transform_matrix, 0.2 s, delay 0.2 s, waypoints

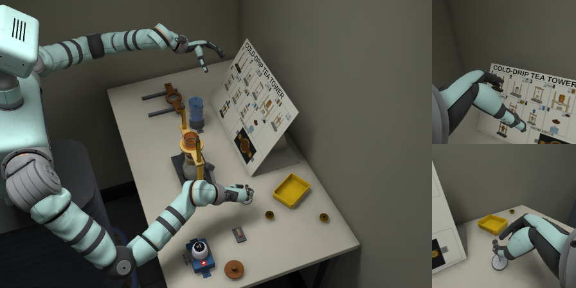R 637 -229 839, 56 54 -62, 70 -72 0, 7, tips 13 24 103, 14 52 104, 5 37 62. L 678 174 1039, 45 -62 -64, -81 -59 0, 81, tips 13 11 103, 18 -89 104, 3 -89 105. Base. Camera 272 -1002 2012, 22 63 -75, 94 -34 -1
right matrix: 0.448 0.695 0.562 0.637 0.436 -0.719 0.542 -0.229 0.781 0.002 -0.625 0.839; gripper: 0.007; thumb: 0.013 0.024 0.103; index: 0.014 0.052 0.104; middle: 0.005 0.037 0.062
left matrix: 0.376 -0.809 0.451 0.678 -0.519 -0.587 -0.621 0.174 0.768 -0.001 -0.640 1.039; gripper: 0.081; thumb: 0.013 0.011 0.103; index: 0.018 -0.089 0.104; middle: 0.003 -0.089 0.105
base: 0.000 0.000 0.000

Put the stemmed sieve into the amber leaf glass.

right matrix: 0.450 0.689 0.568 0.641 0.432 -0.725 0.537 -0.224 0.782 0.004 -0.624 0.835; gripper: 0.015; thumb: 0.013 0.020 0.104; index: 0.012 0.058 0.105; middle: 0.005 0.037 0.063
left middle: 0.003 -0.088 0.106
